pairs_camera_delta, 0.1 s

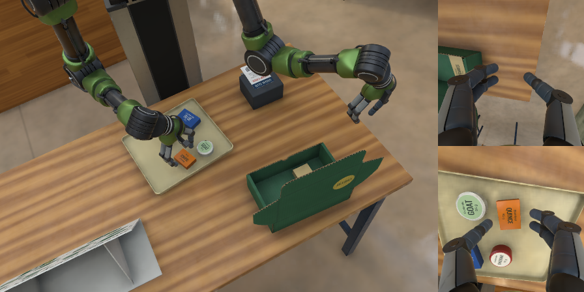R -121 22 1291, 19 59 79, -68 65 -33, 62, tips 0 -40 145, 12 39 147, -12 39 147. L 432 -95 1194, -6 58 81, 92 -28 27, 42, tips 0 31 146, 12 -29 147, -12 -29 147. Base. Camera 1141, -10 -53 -84

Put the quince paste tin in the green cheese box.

R: position x=+2 y=+14 z=+22 rotation rx=-0.1 ry=+0.1 rz=+0.0 grip=+1 thumb thumb_x=+0 thumb_y=+1 thumb_z=+1 index index_x=+0 index_y=+0 index_z=+0 middle middle_x=+0 middle_y=+0 middle_z=+0 | L: position x=+0 y=+0 z=+0 grip=-1 index index_x=+0 index_y=+1 index_z=+0 middle middle_x=+0 middle_y=+0 middle_z=+0 | base forward=+0 left=+0 turn_left=+0.0
